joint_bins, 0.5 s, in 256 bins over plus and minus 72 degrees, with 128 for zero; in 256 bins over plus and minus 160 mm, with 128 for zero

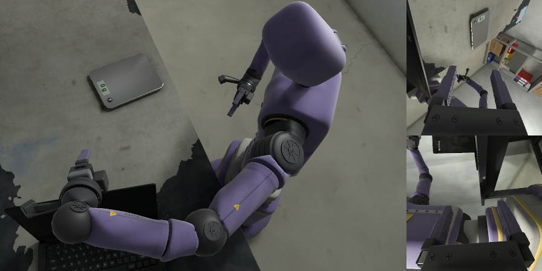R joints 47 60 -124 86 27 69 -91, 180 -124 14, 15 99 1, 1 0 -100, 68. L joints 119 72 -97 59 -45 88 28, 419 339 313, 36 -66 -66, 43 -52 74, 52. Torso joints 265. Camera 200 483 951, 4 -44 -90, -92 -36 14

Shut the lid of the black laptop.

127 128 128 127 129 129 127 255 140 115 117 147 85 147 146 195 128
